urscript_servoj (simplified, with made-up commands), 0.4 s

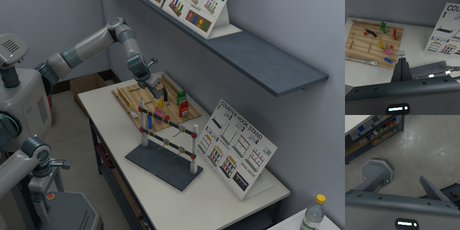R joints 102 83 -77 137 -70 105 -123, 354 -409 1014, 0 0 -100, 0 -100 0, 128. L joints 117 37 -106 109 -93 99 -58, 625 265 1054, 27 37 -89, 81 -59 0, 2. Torso joints 635. Base. Camera 876 -1140 1999, -10 80 -60, 99 12 0
right: servoj([1.7745, 1.4510, -1.3423, 2.3980, -1.2303, 1.8398, -2.1448])
right: rq_move(0)
left: servoj([2.0473, 0.6398, -1.8518, 1.9006, -1.6183, 1.7197, -1.0186])
left: rq_move(250)
set_torso([0.635])
set_base([0.000, 0.000, 0.0000])

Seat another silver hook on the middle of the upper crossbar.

right: servoj([1.7745, 1.4526, -1.3420, 2.3984, -1.2296, 1.8388, -2.1458])
left: servoj([2.0442, 0.3584, -1.8230, 1.7098, -1.5184, 1.7558, -0.8806])
left: rq_move(254)
set_base([0.000, 0.000, 0.0002])
